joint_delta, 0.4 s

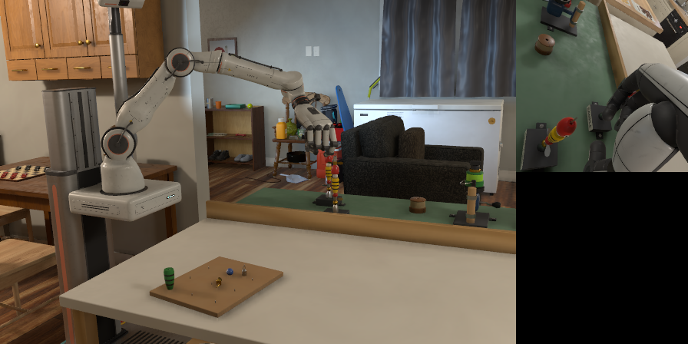R joints -37 34 74 -59 71 62, 692 343 189, 0 -1 -100, 89 -47 0, 20, tips 24 37 155, 24 96 157, 9 62 105, -14 57 94, -30 55 84. Torso joints 522. Base. Camera 1377 -1389 535, -47 86 -21, 88 47 -3

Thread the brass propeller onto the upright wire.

R577371641551402423501t500500500i500500500m500500500r500500499l500500501 B500500500
